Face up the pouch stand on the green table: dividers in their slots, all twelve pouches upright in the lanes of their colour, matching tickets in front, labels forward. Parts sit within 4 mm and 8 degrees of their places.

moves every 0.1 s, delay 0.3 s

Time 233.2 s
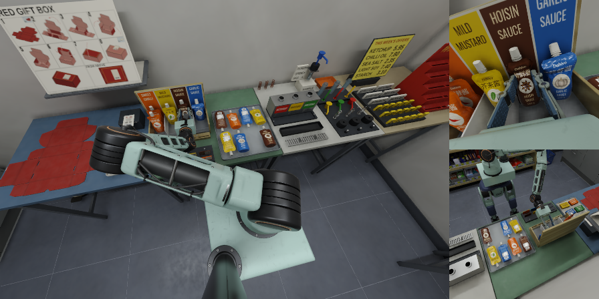C560 R446660407480522595598498521036e444572293

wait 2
R500499501
R499500502
hold
R499501501
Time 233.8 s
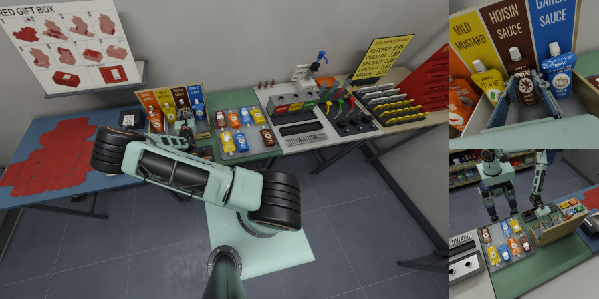C560 R446661407480522595598498521036e444572293

R500502501
hold
hold
hold
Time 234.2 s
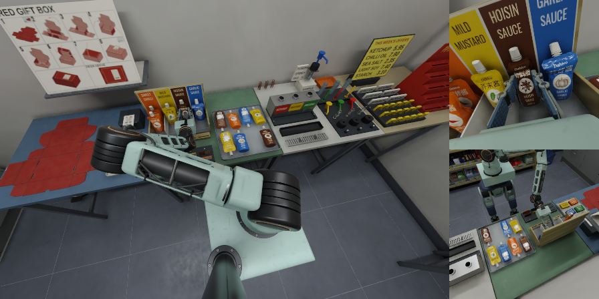C560 R445661408480522595598498521036e444573294

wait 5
R500501501500500500503
hold
R500500500500500500505
hold
